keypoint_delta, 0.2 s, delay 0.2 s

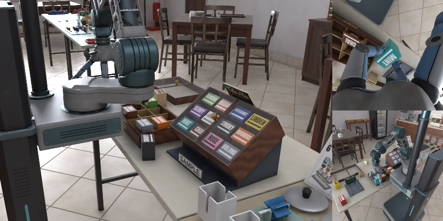R -252 430 1406, 0 100 0, -25 0 97, 39, tips 0 -29 157, 126 0 136, 0 30 158, -126 0 136. Base. Camera 594, 0 37 93, 100 -1 0

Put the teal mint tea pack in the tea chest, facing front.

R531493487467499515536499481t500505498i500500500m500491497r500500500 B500500500
